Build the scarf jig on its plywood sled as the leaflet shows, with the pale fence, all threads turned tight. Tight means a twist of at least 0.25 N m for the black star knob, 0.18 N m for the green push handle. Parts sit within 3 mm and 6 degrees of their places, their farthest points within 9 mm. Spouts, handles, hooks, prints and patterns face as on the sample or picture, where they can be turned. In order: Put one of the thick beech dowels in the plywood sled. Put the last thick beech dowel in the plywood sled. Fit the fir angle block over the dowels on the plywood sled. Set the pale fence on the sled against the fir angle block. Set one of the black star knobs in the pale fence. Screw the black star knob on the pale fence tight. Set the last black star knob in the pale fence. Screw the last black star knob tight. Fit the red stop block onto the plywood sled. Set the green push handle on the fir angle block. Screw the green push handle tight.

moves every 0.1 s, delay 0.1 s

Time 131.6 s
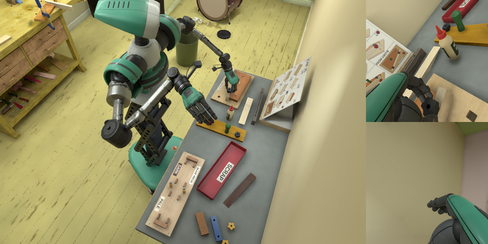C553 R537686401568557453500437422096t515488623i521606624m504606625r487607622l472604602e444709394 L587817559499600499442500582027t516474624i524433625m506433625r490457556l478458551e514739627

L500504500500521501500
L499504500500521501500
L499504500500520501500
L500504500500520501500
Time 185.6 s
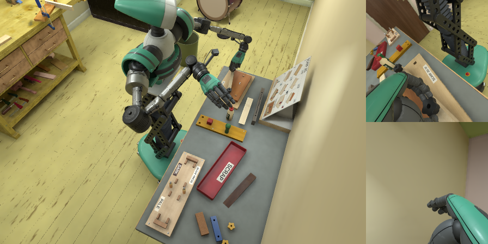C553 R555686420567557453500437422096t515488623i521606624m504606625r487607622l472604602e462709412 L601817612499600500556500583031t516476624i524431625m507430625r490458556l478458550e540745637

L500500500500454500500t500503500i500497500m500497500
L499500501500447500500t500505500i500494500m500494500r500501502l500501502
L499499501500446499500i500495500r500501504l500501503
L499499500500447499500t500503500r500503505l501502506
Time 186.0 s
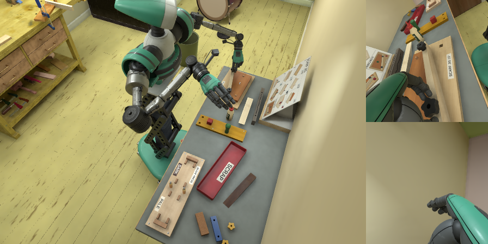C553 R555686420567557453500437422096t515488623i521606624m504606625r487607622l472604602e462709412 L600817612498600500493500600040t515480624i524426625m507425625r490458557l478459552e528741646

L499500500500449500500t500502500r500501506l501501503
L500500501500451500500
L500500500500455499500r500499503l500500502e469506503
L499500499500457499500r500500502e466525493
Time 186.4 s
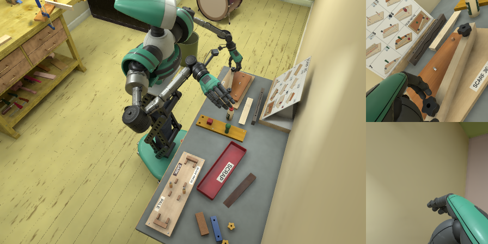C553 R555686419567557453500437422096t515488623i521606624m504606625r487607622l472604602e462709412 L600817613498600500428498570044t515483624i524424625m507423625r490460563l479460556e513737653

L499500500500456500500r500500502e467538483
L500499500501455500500l500500502
L501499500501452499500
L501500500501447499500
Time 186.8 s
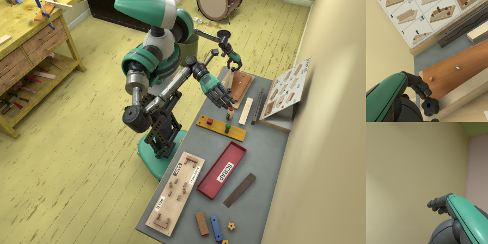C553 R555686420567557453500437422096t515488623i521606624m504606625r487607622l472604602e462709412 L600816612498600499401498514045t515483624i524424625m507423625r490460566l478460558e500750647

L500501499501445500500l501501501
L500501498501444501500
L500501498501444501500
L500501498501445501500e530527449
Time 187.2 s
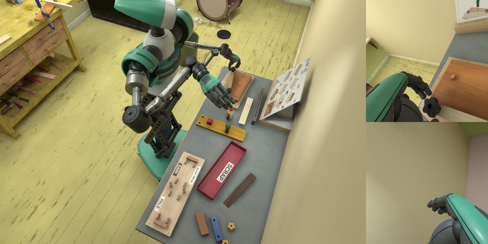C553 R555686419567557453500437422096t515488623i521606624m504606625r487607622l472604602e462709412 L600816612499600498420499440045t515483624i524424625m507423625r490460566l479461560e498770628

L500500498501445501500
L500500498501445501500
L500500497500450501500
L500500497500458501500
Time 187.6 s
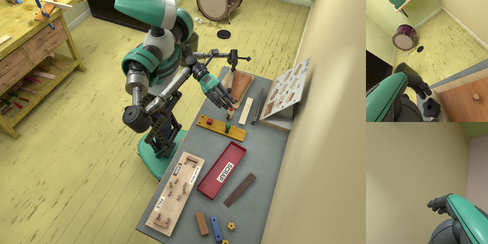C553 R555686420567557453500437422096t515488623i521606624m504606625r487607622l472604602e462709412 L601816612501600499486499401045t515483624i524424625m507423625r490460566l479461560e512779607

L500500498500469501500e527497478
L500500498500480501500
L500499500500490501500
hold
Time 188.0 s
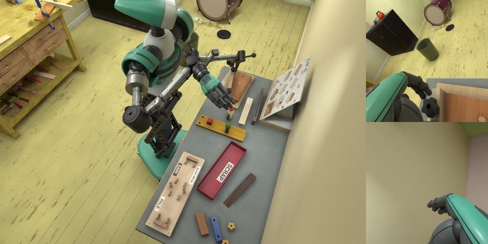C553 R555686419567557453500437422096t515488623i521606624m504606625r487607622l472604602e462709412 L601816612500600499526499404045t515483624i524424625m507423625r490460566l479461560e523778596

hold
hold
L500500499t500497500i500503500m499504500
L500500500501502500500t500491500i500509500m499509500
L500500500501507500500t500489500i500512500m500512500
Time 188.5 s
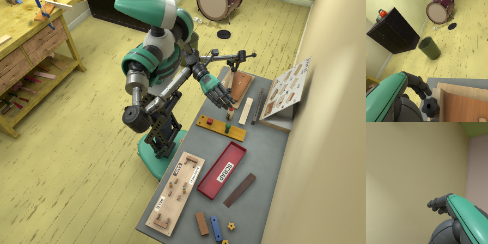C553 R555686419567557453500437422096t515488623i521606624m504606625r487607622l472604602e462709412 L601816611500600499527499404041t515481624i524426625m506425625r490460566l479461560e524778595

L500500500500514500500t500490500i500511500m500511500
L500500500499529500500t500501500i500501500m500501500
L500500500500543500500t500496499i499501499m500501498l500500499
L500501500500551500500t500491497i499503498m500503497r500500497l500500498e462495544
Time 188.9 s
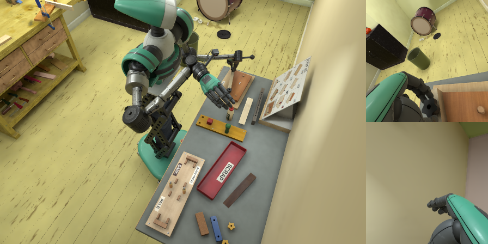C553 R555686420567557453500437422096t515488623i521606624m504606625r487607622l472604602e462709412 L601816612500600499497499400030t515477625i524432626m506432626r490460566l479461560e519779600

L500500500500552500500t500489498i499505499m500505498l501500497
L500500500500553500500t500490498i499505499r500500497
L500500500499553500500t500490498i499506499m500506499r500500497l501500497e471476550
L500500500499552500500
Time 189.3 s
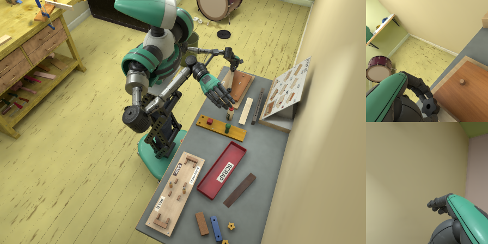C553 R555686420567557453500437422096t515488623i521606624m504606625r487607622l472604602e462709412 L601817612499600500429499430029t516475624i524432625m506432625r491460562l480461557e504775618

L500500500499552500500r500500497l500500498
L500500500499552500500r499500497l500500498
L500500501499551500500e507449548
L499499501499545499500r500499498l500499498
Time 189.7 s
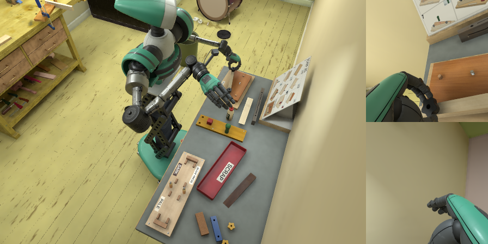C553 R555686420567557453500437422096t515488623i521606624m504606625r487607622l472604602e462709412 L601817612498600500401498488028t515475624i524432625m506432626r490460559l479461554e497761638

L500499501499537500500
L500499501499525500500
L501499500499515500500r499499499l500499499
L500499500500507500500
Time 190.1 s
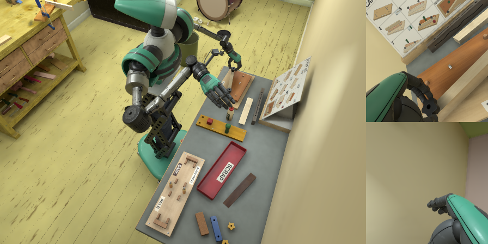C553 R555686420567557453500437422096t515488623i521606624m504606625r487607622l472604602e462709412 L600817612499600500410499543028t515475624i524432625m506432626r491459558l479460552e504743651

L500499501500502500500
Lt500489498m500505498r500499499l500499499
hold
hold
hold
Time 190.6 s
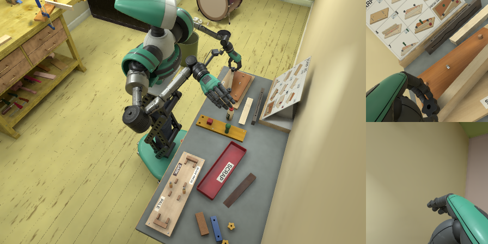C553 R555686419567557453500437422096t515488623i521606624m504606625r487607622l472604602e462709412 L600817612499600500411499546028t516475624i524432626m506432625r490458556l478458551e505741652

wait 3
L500500501t501482495i499509498m500509497l500500501
L499502501500501500500t502474491i498514496m500513495
L499503501500503500500t502473491r500499500
L499504501500505500500t502472491i498516496m499515495l501500500
L499504500500509501500
L499504501500514501500m500514495
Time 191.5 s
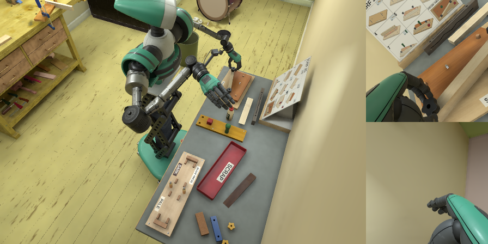C553 R555686419568557453500437422096t515488623i521606624m504606625r487607622l472604602e462709412 L600817612500600500413500550027t516474624i524432625m506433625r490457556l478458551e506741652

L499505501500517501500
L499504501500519501500
L499504501500520501500
L499504501500520500500
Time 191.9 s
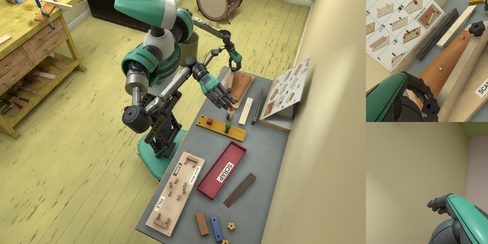C553 R555686419568557453500437422096t515488623i521606624m504606625r487607622l472604602e462709412 L600817612499600500426500568026t516475624i524433626m506433625r490457556l478458551e510739653

L499504501500519500500
L499504501500519501500
L499504501500519501500
L499504501500519501500
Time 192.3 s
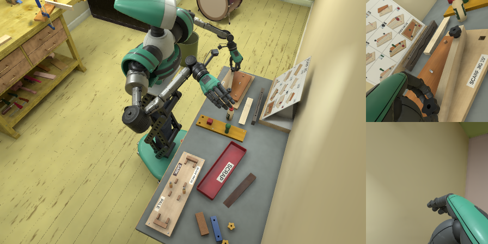C553 R555686419567557453500437422096t515488623i521606624m504606625r487607622l472604602e462709412 L600817612500600500448500585026t516475624i524433626m506433625r490457556l478458551e515740651

L499504501500520500500
L499504501500520500500
L499504501501519501500
L499504501501519501500
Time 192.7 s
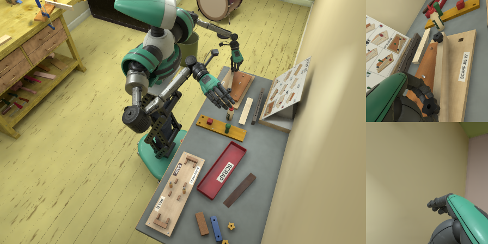C553 R555686419567557453500437422096t515488623i521606624m504606625r487607622l472604602e462709412 L601817612500600499473501596026t517475624i524433626m506434625r490457556l478458551e520741649

L499504501500520501500
L499504501500520501500t499472490i497515495
L498504501500520500500
L498504501500520500500
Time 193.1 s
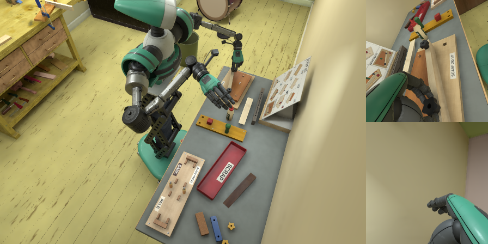C553 R555686419567557453500437422096t515488623i521606624m504606625r487607622l472604602e462709412 L601817612499600500500500600026t518475624i524433626m506434625r490457556l478458551e527742646

L498504501500520501500
L498504501501520501500t496473490
L498503501501517501500
L498504501500513501500
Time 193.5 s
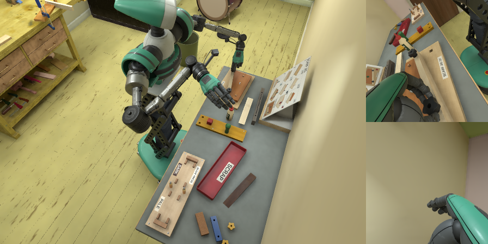C553 R555686419567557453500437422096t515488623i521606624m504606625r487607622l472604602e462709412 L601817612500600500527501596026t520474624i523432626m506434625r490457556l478458551e533744642

L498504501500509500500t493473490
L498504501501508500500
L498504501501508501500
L498504502500508501500t491473490i499516495m500512495
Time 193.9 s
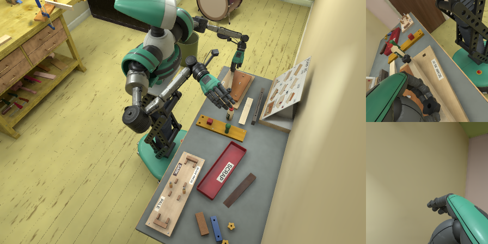C553 R555686419567557453500437422096t515488623i521606624m504606625r487607622l472604602e462709412 L601817612500600499539501592026t521474624i523432626m506434625r490457556l478458551e536745640

L498504501500507500500
L501500500500498500500
Lt489473490
L500501501500499500500
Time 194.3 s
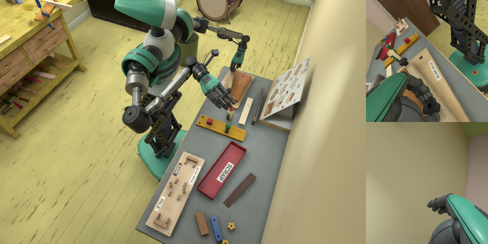C553 R555686419567557453500437422096t515488623i521606624m504606625r487607622l472604602e462709412 L601817612500600499546501589026t521474624i523432625m505434625r490457556l478458551e537745639

hold
hold
Lt494478494i499513497m501510497
Lt496491498i500505499m500504499
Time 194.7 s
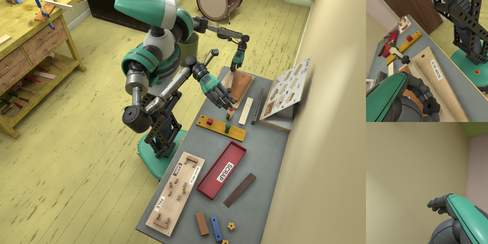C553 R555686419567557453500437422096t515488623i521606624m504606625r487607622l472604602e462709412 L601817612500600500542501591026t519474624i523432625m505434625r490457556l478458551e537745639

L499500500t500501500i500499500m500499500
Li500499500m500499500
Lt499501500i500498500m500498500
Lt499502500i500498500m500498500
Lt498505500i500495500m500494500r500500501l500500501
Lt496509500i500493500m501490500r500502503l500501501
Lt496506500m501493500r500503504l501502505
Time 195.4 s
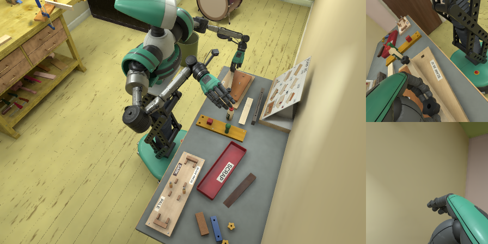C553 R555686420567557453500437422096t515488623i521606624m504606625r487607622l472604602e462709412 L601817612500600500543501590033t520477624i523429626m505431625r490457556l478458551e537745639

Lr500503504l500501503
Lt498500500r500501506l501502504
Ll501502503
L500499500
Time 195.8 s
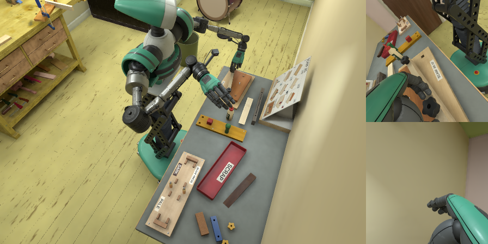C553 R555686420567557453500437422096t515488623i521606624m504606625r487607622l472604602e462709412 L601817612500600500543501590047t516484624i523423626m506423625r490460561l478460555e537745639

L500493500r500500502l500500502
L500486500
L498480496499500498500
L495478490499500496500
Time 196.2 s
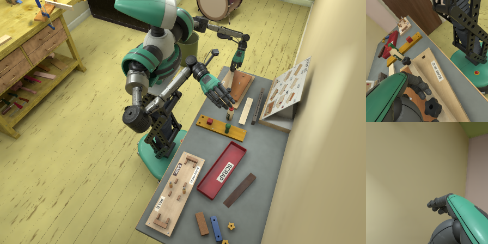C553 R555686420567557453500437422096t515488623i521606624m504606625r487607622l472604602e462709412 L601814612500600500543500590046t515484624i523423626m506423625r490460566l479462559e537744640

L487484476498500495500
L480493461497500494500
L477498452497500493500
L477498450497500492500e483500508
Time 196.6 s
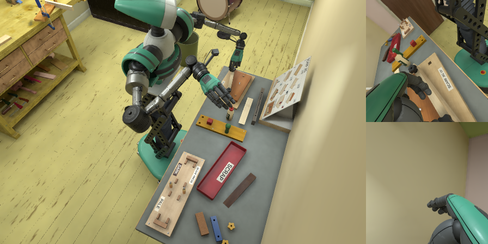C553 R555686420567557453500437422096t515488623i521606624m504606625r487607622l472604602e462709412 L598808605505600498543500590046t515484624i523423626m506423625r490460566l479461559e530740646

L476498450496500492500e486502505
L476499451496500493500
L477499451496499493500
L477500451496499493500
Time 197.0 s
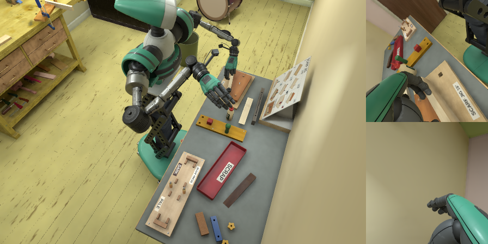C553 R555686419567557453500437422096t515488623i521606624m504606625r487607622l472604602e462709412 L587807581518598493543498590046t515484624i523423626m506423625r490460566l479461559e524741648

L476500451496500492500
L476500450497500493500
L478499450499500497500
L479499450500500502500
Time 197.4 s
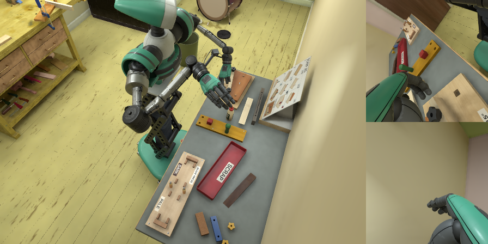C553 R555686420567557453500437422096t515488623i521606624m504606625r487607622l472604602e462709412 L578807560528595490542498591046t515484624i523423626m506423625r490460566l479461559e523746646

L479500450501500505500
L479501450502500507500
L479501450502500507500
L479500450502500507500
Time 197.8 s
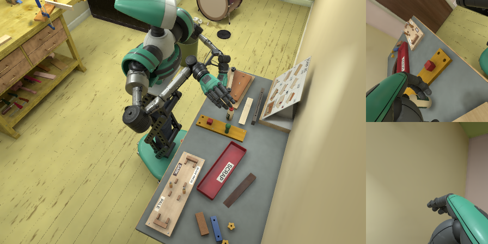C553 R555686420567557453500437422096t515488623i521606624m504606625r487607622l472604602e462709412 L569807539523597491542498591046t515484624i523423626m506423625r490460566l479461559e528757635

L478500450503500507500e509527454
L479501450503500507500e507524452
L479502450502500507500e506520451
L480504451502500508500
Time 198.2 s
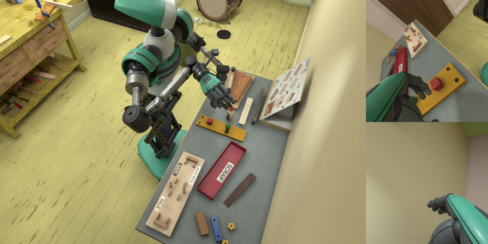C553 R555686420567557453500437422096t515488623i521606624m504606625r487607622l472604602e462709412 L560808518513599496542498591046t515484624i523423626m506423625r490460566l479461559e533768616

L483514460503500508500
L488524471502500507500
L493528484501499505500
L497526495501499503500
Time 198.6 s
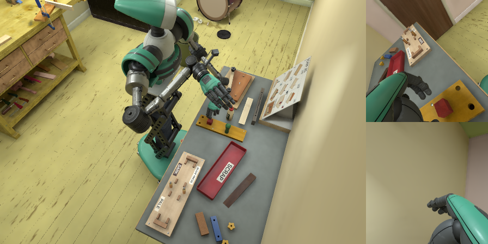C553 R555686419567557453500437422096t515488623i521606624m504606625r487607622l472604602e462709412 L553813501502600500542499591046t515484624i523423626m506423625r490460566l479461559e534773598

L500517501
hold
hold
hold
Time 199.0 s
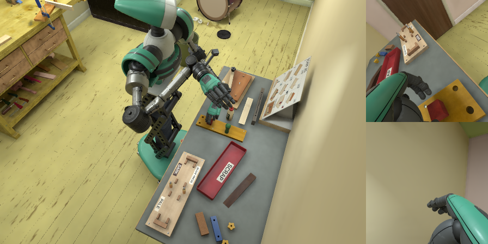C553 R555686420567557453500437422096t515488623i521606624m504606625r487607622l472604602e462709412 L552821499499600501542500591046t515484624i523423626m506423625r490460566l479461559e533774596

hold
hold
L500500499
hold
hold
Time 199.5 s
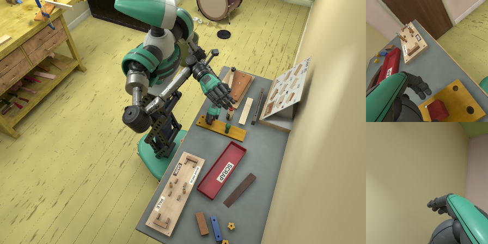C553 R555686420567557453500437422096t515488623i521606624m504606625r487607622l472604602e462709412 L552821499499600501542500591046t515484624i523423626m506423625r490460566l479461559e533774596

hold
L500507499
L500515499
L500518500
L500516501
